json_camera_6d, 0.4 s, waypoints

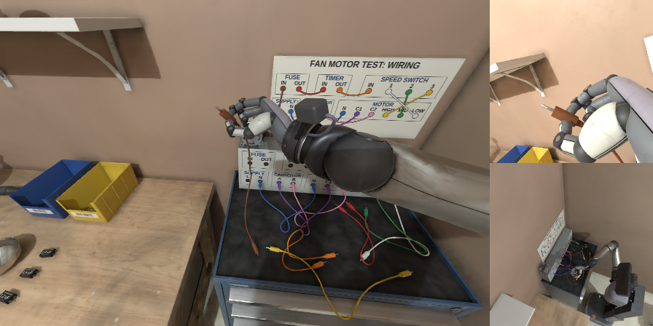R -32 -73 311, -97 7 24, 9 -80 60, 3, tips 13 28 90, 16 47 92, 5 38 52, -9 36 47. Base. Head 6 38. Camera 1529, 0 -79 -61
{"arm": {"position": [-0.032, -0.073, 0.311], "rotation": [-0.237, -0.600, -0.764, 0.090, -0.797, 0.598], "gripper": 0.003, "thumb": [0.013, 0.028, 0.090], "index": [0.016, 0.047, 0.092], "middle": [0.005, 0.038, 0.052], "ring": [-0.009, 0.036, 0.047]}, "base": [0.000, 0.000, 0.000], "head": [0.099, 0.661]}

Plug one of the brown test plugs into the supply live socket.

{"arm": {"position": [0.008, -0.095, 0.283], "rotation": [-0.235, -0.599, -0.765, 0.090, -0.797, 0.597], "gripper": 0.000, "thumb": [0.015, 0.035, 0.088], "index": [0.017, 0.041, 0.088], "middle": [0.005, 0.038, 0.052], "ring": [-0.009, 0.036, 0.047]}, "base": [0.000, 0.000, 0.000], "head": [0.098, 0.661]}
